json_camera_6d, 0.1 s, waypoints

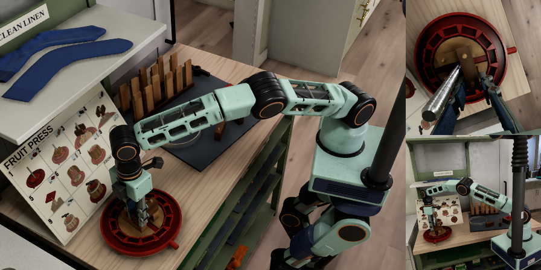R -181 223 1240, 1 73 69, 77 44 -47, 29. Base. Camera 1108, 0 -73 -68
{"arm": {"position": [-0.181, 0.223, 1.240], "rotation": [0.643, -0.530, 0.554, 0.766, 0.438, -0.471], "gripper": 0.029}, "base": [0.000, 0.000, 0.000]}

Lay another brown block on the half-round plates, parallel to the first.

{"arm": {"position": [-0.181, 0.212, 1.230], "rotation": [0.642, -0.532, 0.552, 0.767, 0.441, -0.467], "gripper": 0.029}, "base": [0.000, 0.000, 0.000]}
